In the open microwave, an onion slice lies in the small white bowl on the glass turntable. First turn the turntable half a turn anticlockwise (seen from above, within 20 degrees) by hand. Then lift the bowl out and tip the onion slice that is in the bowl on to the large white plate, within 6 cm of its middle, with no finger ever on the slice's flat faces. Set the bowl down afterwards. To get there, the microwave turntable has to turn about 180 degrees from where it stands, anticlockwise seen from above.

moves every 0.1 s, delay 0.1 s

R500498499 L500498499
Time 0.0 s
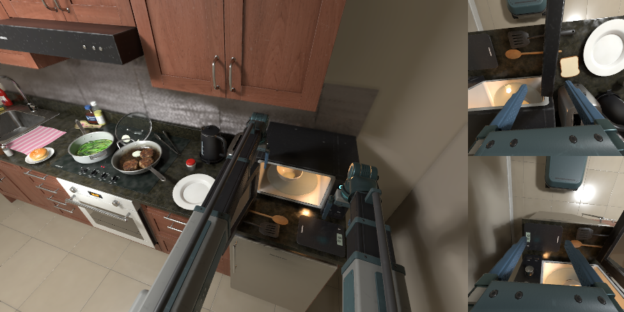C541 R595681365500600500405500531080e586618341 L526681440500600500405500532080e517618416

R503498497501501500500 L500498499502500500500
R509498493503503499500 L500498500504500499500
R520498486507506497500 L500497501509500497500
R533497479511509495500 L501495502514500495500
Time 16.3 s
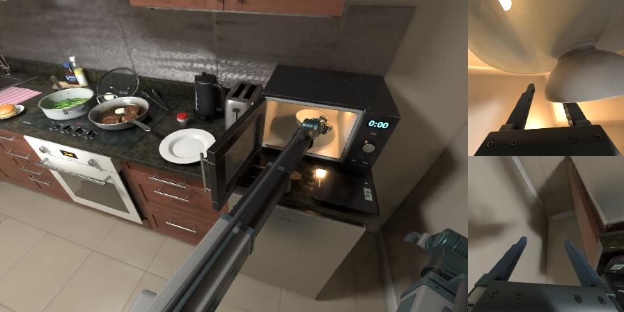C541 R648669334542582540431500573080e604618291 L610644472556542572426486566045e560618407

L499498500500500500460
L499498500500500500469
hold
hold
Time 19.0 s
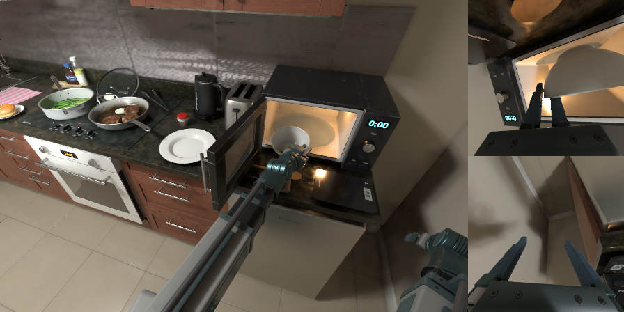C541 R649669334542582540431500573080e604618291 L571635415559527576424486564013e519618346

hold
L499498499
hold
hold
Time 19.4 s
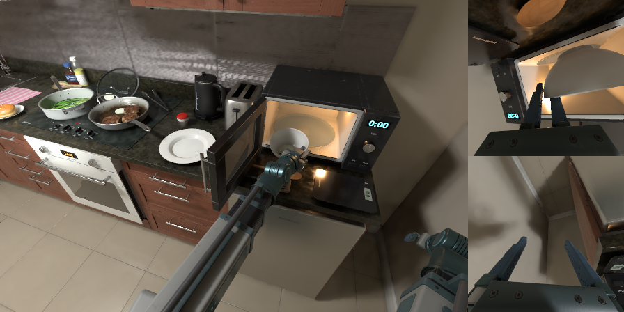C541 R649669334542582540431500572080e604618291 L570635414559527576425486564013e519618345

hold
R499497499 L499496499
R499494499e500495500 L499493499e501495500
R499489499e500490500 L499488499e501490500
R499483499e500485500 L499483499e501485500
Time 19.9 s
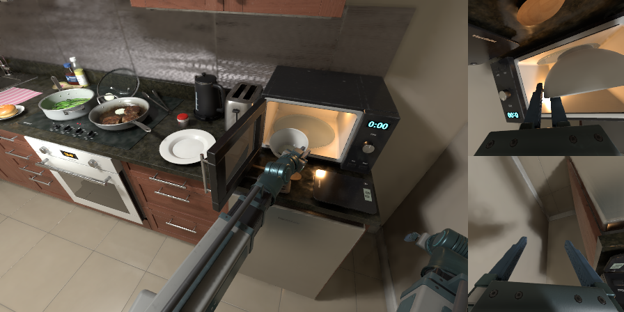C541 R648669334542582540431500573080e604618291 L570635414559527576425486564013e519618345

R500478499e500480500 L499478499e501480500
R500474499e499478499 L499473499e500478499
R499470499e498477498 L499470499e500477499
R499469499e497477498 L499469499e500477499
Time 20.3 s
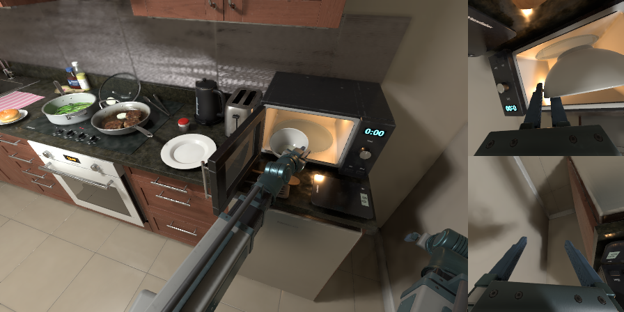C541 R649669334542581540431500573080e604618291 L570635414559526576424486564013e519618345

R499470499e498477499 L499470499e500477499
R499471499e499477499 L499471499e500477499
R499472499e500477500 L499472499e500477499
R499472499e500477500 L499472499e500477499
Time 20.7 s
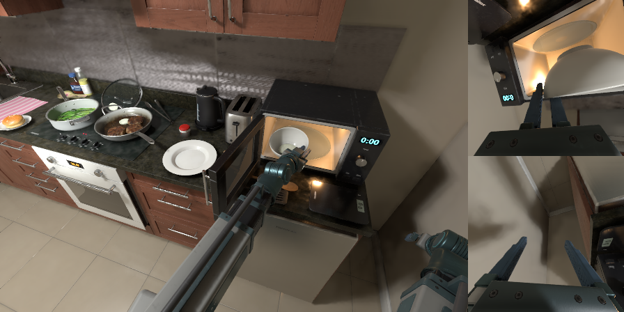C541 R648669334543581541431500573080e603618290 L570634414559525576424485564013e519618345

R499472500e500477500 L499473499e500477500
R499472499e500477500 L499473499e500477499
R500471499e499477499 L499471499e500477499
R500471499e500477499 L499471499e500477499
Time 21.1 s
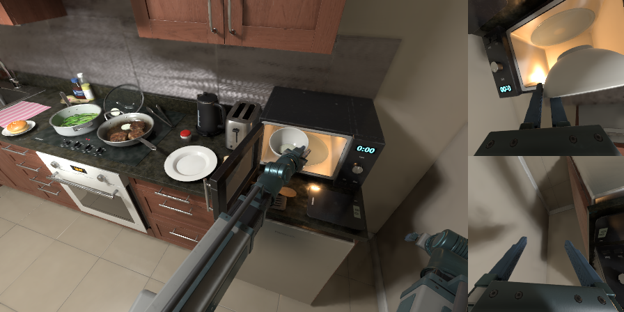C541 R649669334543581541431500572080e603618291 L570634414559525576424486564013e519618345

R499472499e500477500 L499472499e500477499
R499471499e499477499 L499472499e500477499
R499472499e500477500 L499473499e500477499
R499472499e500477500 L499473499e500477499
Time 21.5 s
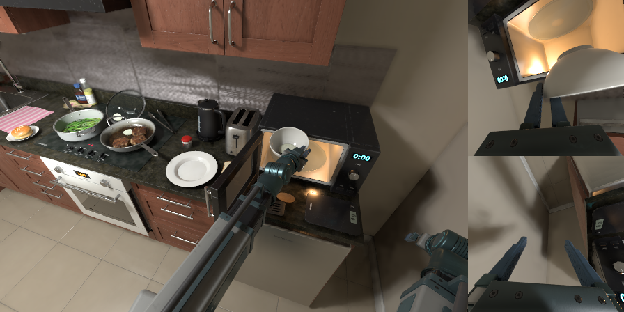C541 R649669334543581541431500572080e603618291 L570634414559525576424486564013e519618345

R499472499e500477500 L499472499e500477499
R499472499e500477500 L498472499e500477499
R499471499e500477499 L498472498e500477499
R499472499e500477500 L499473498e500477499
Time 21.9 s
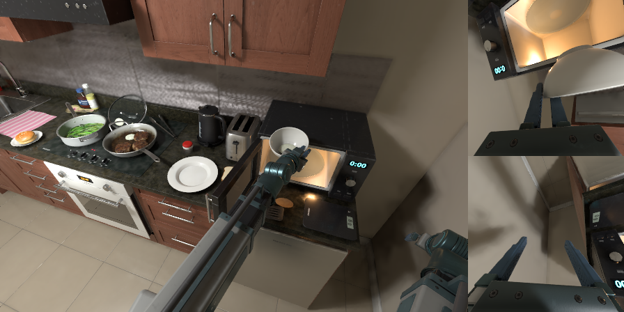C541 R649669334543581541431500572080e603618291 L570634414559526576424486564013e518618345

R499476499e502477502 L499476499e501477500
R499481499e503480503 L499481499e501480501
R500487499e502487502 L499487499e501487500
R499494499
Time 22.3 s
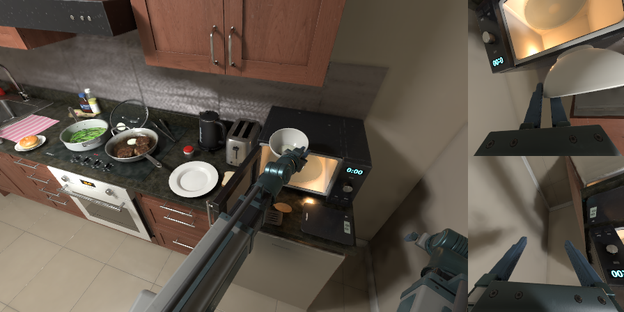C541 R649669334542582540431500572080e604618291 L570635414559527576425486564013e519618345

hold
hold
hold
L492498502501499501500
L483498507
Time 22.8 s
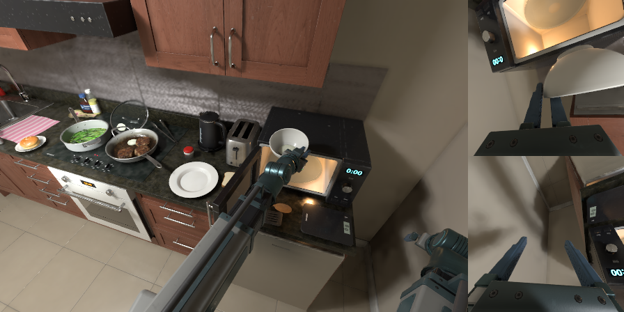C541 R648669334542582540431500572080e604618291 L570635414559527576425486564013e518618346

L470498513501498500500
L458497518501498500500
L451498520501498501500
L448498522501497501500
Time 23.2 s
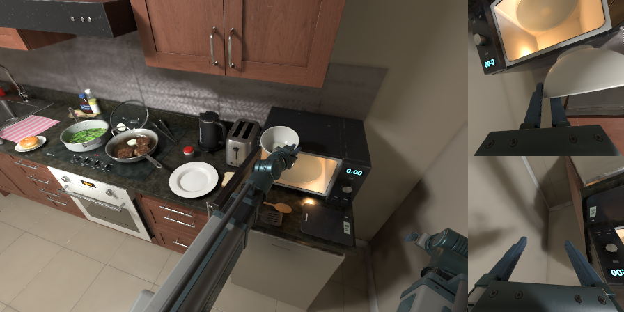C541 R648669334542582540431500572080e604618291 L557635420557527577423485562013e507618350

L448498523
L448498523500497500500
L448498522500497500500
L448498522501497501500
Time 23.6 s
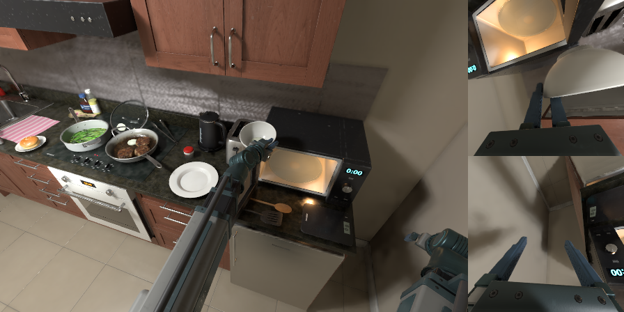C541 R648669334542582540431500572080e604618291 L536635430555527579421486560013e492618357

L448498522501497501500
L449498522500497501500
L449499522500497500500
L449499522500497500500
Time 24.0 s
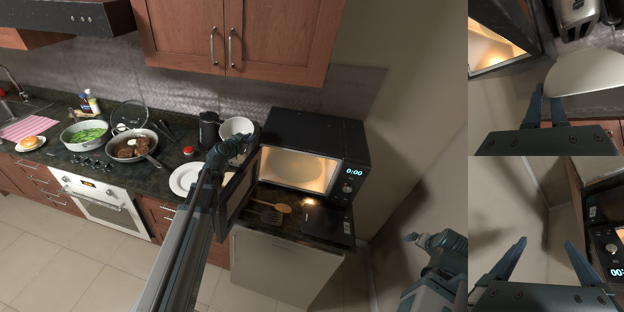C541 R649669334542582540431500572080e604618291 L515635439552527581419486557013e477618365

L449499522500497501500
L448499522500497501500
L449499522500497501500
L449499522500497501500
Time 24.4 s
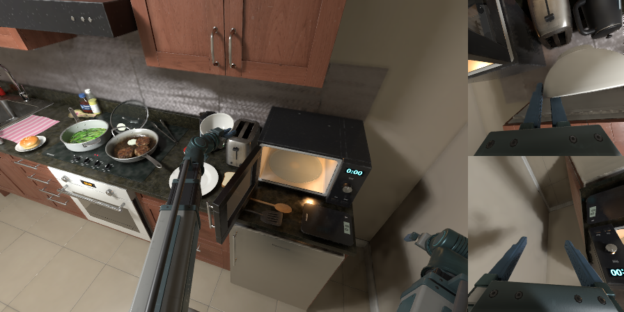C541 R649669334542582540431500572080e604618291 L494635449549528583417487554013e461618373

L451499521500497501500
L455499519
L466499514500498501500
L478499508
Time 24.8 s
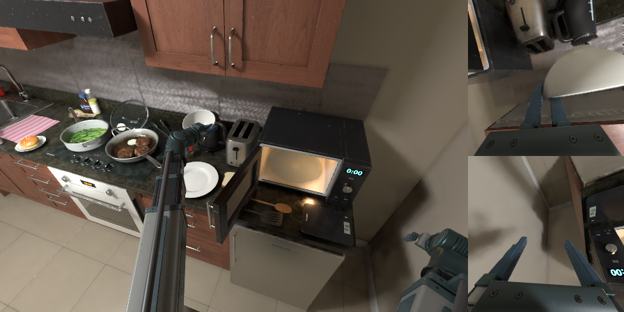C541 R649669334542582540431500572080e604618291 L474636458546528584415487551013e448618381

L490498502
hold
hold
L500498499
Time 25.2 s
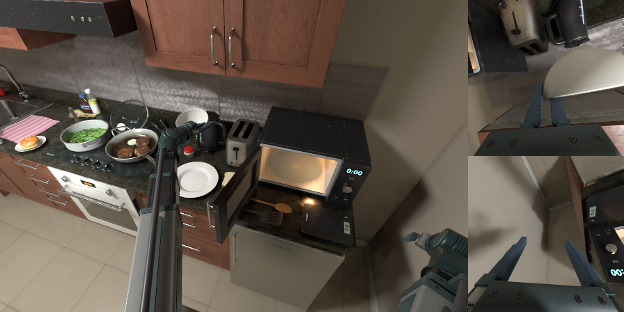C541 R649669334542582540431500572080e604618291 L470636460545529584415487550013e446618382

hold
R500501499 L500500499
R500505499e501506500 L500504498e500506500
R500510498e501511500 L500509498e500511500
R500515498e500516500 L499514498e499516500
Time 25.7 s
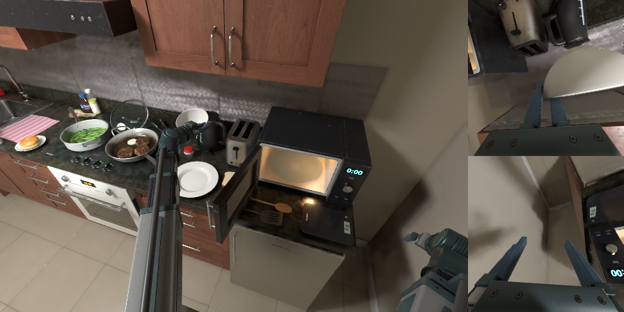C541 R649669334542582540431500572080e604619291 L470636460545529584415487550013e446619382

R500520499e501520500 L499518498e499520500
R500524499e502523501 L500522498e500523500
R500527499e503524502 L500526499e500524501
R500529498e503523503 L500528499e500523502
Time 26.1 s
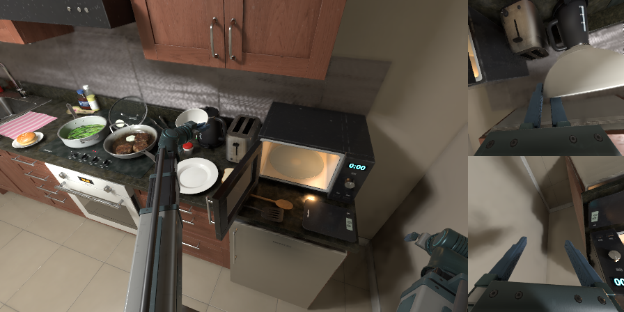C541 R649669334542582539431500572080e605619291 L470636460545529584415487550013e446619382

R500527498e502523502 L500525499e500523501
R500526499e501523501 L500524498e500523500
R500525499e500523500 L499523498e500523500
R500527499e501523501 L499524498e500523500
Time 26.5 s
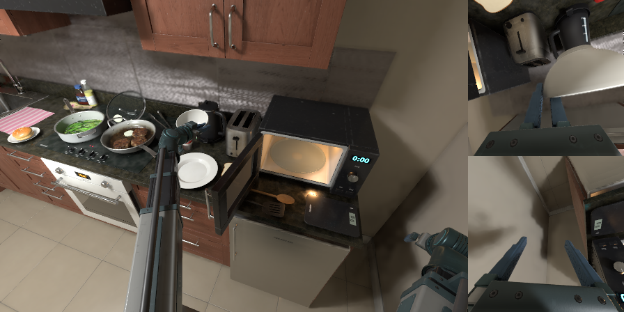C541 R649670334541583539431500572080e605619292 L470637460545530584415487551013e446619383

R499527498e501523501 L500524499e500523500
R500527498e501523500 L500524499e500523500
R500526499e500523500 L500523498e500523500
R500526499e501523501 L499523498e500523500
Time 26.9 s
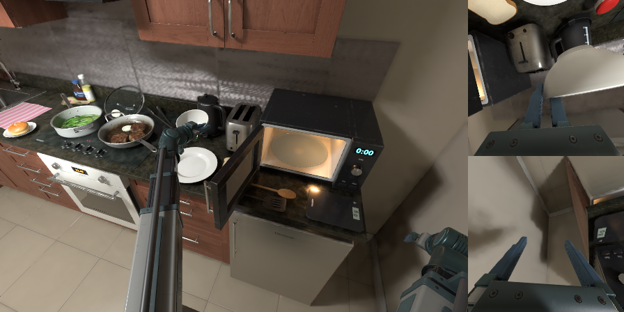C541 R649670334541583538431500572080e605619292 L470637460545531584415487551013e446619383

R499526499e500523500 L499523498e500523500
R500526499e500523500 L500523499e500523500
R500525499e500523500 L500523499e500523500
R500526499e501523500 L500524499e500523500
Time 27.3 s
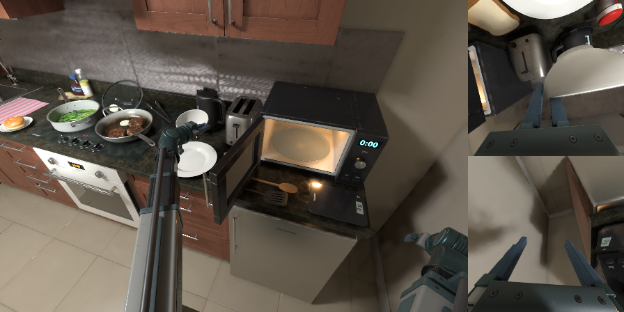C541 R649670334541583539431500572080e605619292 L470637460545530584415487551013e446619383

R500525498e500523500 L500523498e500523500
R500527498e501523501 L500524498e500523500
R500526499e501523500 L500523498e500523500
R500526499e501523501 L500523499e500523500
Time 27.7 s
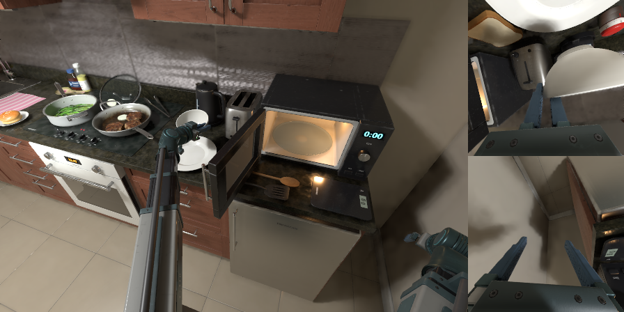C541 R649670334541583538431500572080e605619292 L470637460545530584415487551013e446619383

R500525499e500523500 L499523499e500523500
R499525499e500523500 L499523499e499523500
R499523499e499523499 L499521498e499523499
R500519499e498523498 L500517498e500523499
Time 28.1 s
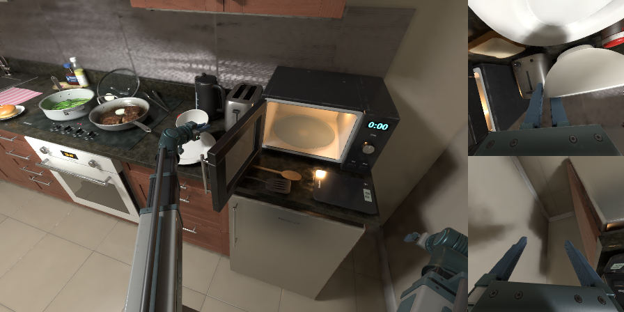C541 R649670334541583539431500572080e605619292 L470637460545530584415487551013e446619383

R500514498e499517498 L500511498e500517499
R500507498e500509499 L500505499e500509500
R500501499
hold
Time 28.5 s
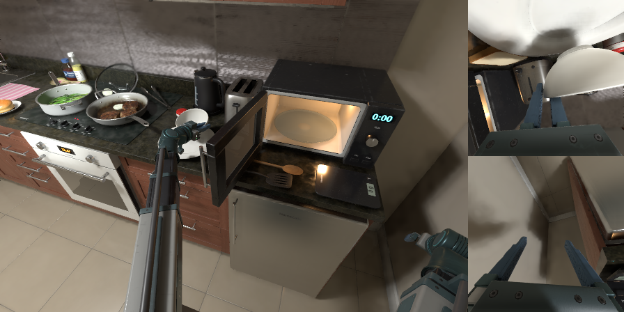C541 R649669334542582540431500572080e604618291 L470636460545529584415487550013e446618382

hold
hold
L500496499500499498500
L500494499500499495500
L500491499499498490500
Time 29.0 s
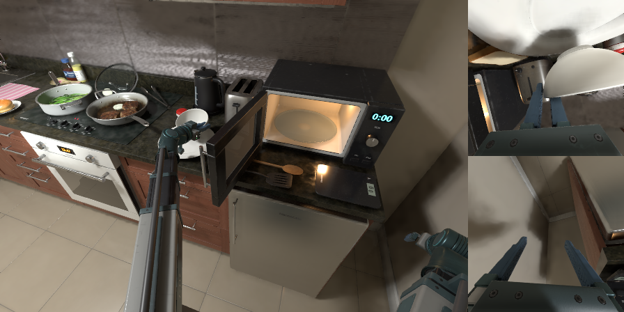C541 R649669334542582540431500572080e604618291 L470635460546528585414490550013e446618382

L500487499498496485500
L500485499498495482500
L500484498498496482500
L500485499497497481500
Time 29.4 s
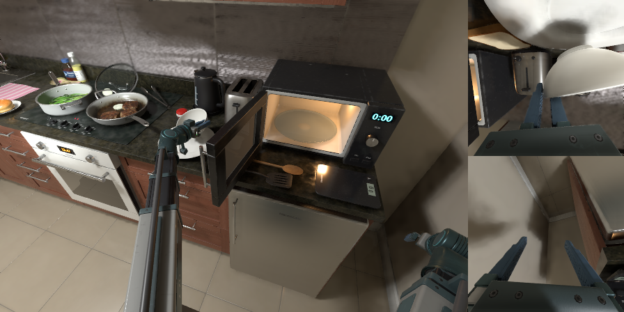C541 R649669334542582540431500572080e604618291 L470631460546520586411513545013e445618382

L500486499497497481500
L500488499496497482500
L500490499495497482500
L500492499494497481500
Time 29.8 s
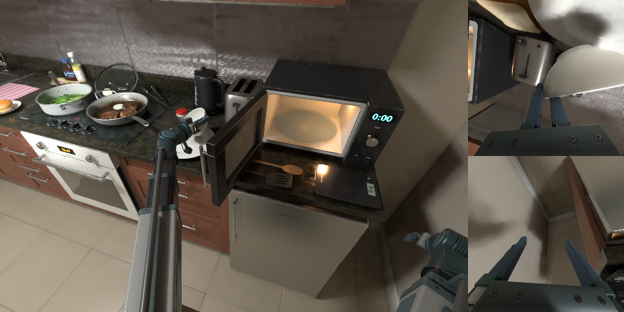C541 R649669334542582540431500572080e604618291 L470627460547514587417540539013e445618381

L500493499493497482500
L500494498493498482500
L500493498493498482500
L500492499493498482500
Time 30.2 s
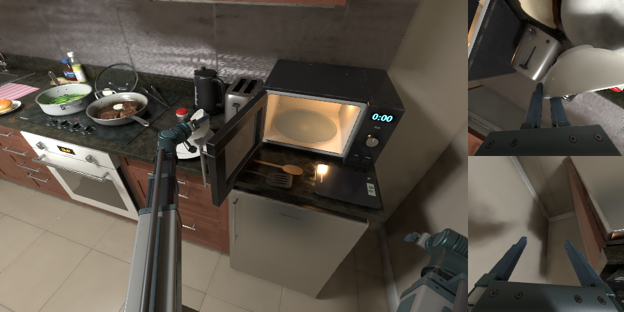C541 R649669334542582540431500572080e604618291 L470625460547510587430565530013e445618381

L500492499494498482500
L500492499494498481500
L500493498493498482500
L500492499494499482500
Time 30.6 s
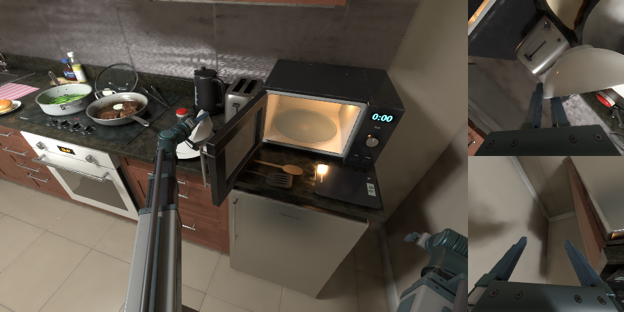C541 R649669334542582540431500572080e604618291 L471623460547507588449584520013e445618381

L499492499494499482500
L493492500494499483500
L487493500495499484500
L483494502494499485500
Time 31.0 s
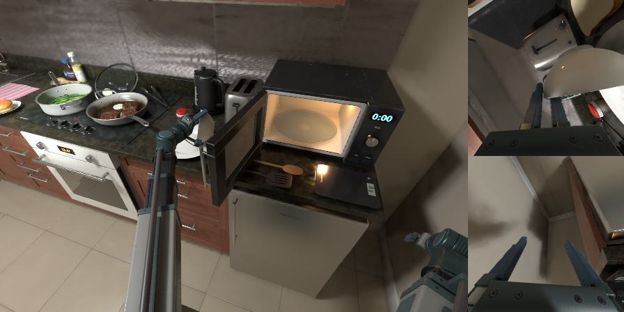C541 R649669334542582540431500572080e604618291 L468620461548503588471595512013e443618381

L481494502494499484500
L481495503493500484500
L481496503493500484500
L481498504492499485500
